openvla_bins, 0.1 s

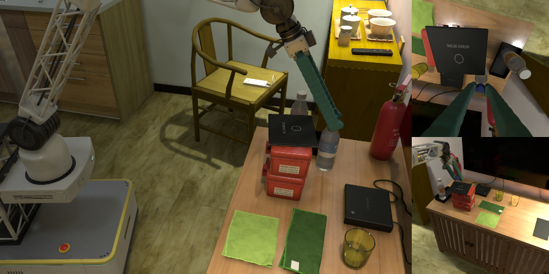R 407 -58 1139, 52 74 43, 19 -59 79, 31. Camera 843, -4 -81 -59

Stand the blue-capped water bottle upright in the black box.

128 128 128 128 128 128 34
